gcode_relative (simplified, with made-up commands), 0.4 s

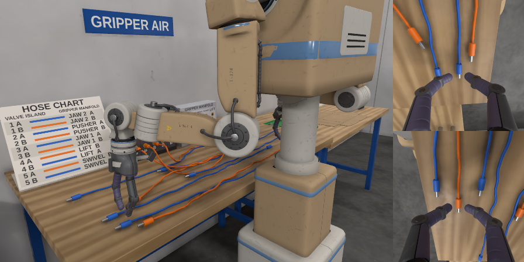R 231 -346 54, 0 -9 -100, 100 -1 0, 24, tips 0 -21 146, 0 20 146. L 225 455 54, 0 9 -100, -100 4 1, 23, tips 0 20 146, 0 -20 147. Base. Camera -349 735 416, 70 -66 -27, -69 -72 -3

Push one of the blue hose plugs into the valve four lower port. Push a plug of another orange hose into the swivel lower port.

T1 G91 G1 X0.5 Y7.8 Z-22.3 A-13.1 B0.3 C2.7 S10.1
T1 M100 (thumb) 0.0 3.9 -1.0
T1 M100 (index) 0.0 -4.6 -1.1
T2 G91 G1 X0.5 Y-16.5 Z-21.2 A13.2 B-0.7 C-0.7 S9.5
T2 M100 (thumb) 0.0 -3.1 -0.7
T2 M100 (index) 0.0 4.2 -1.1
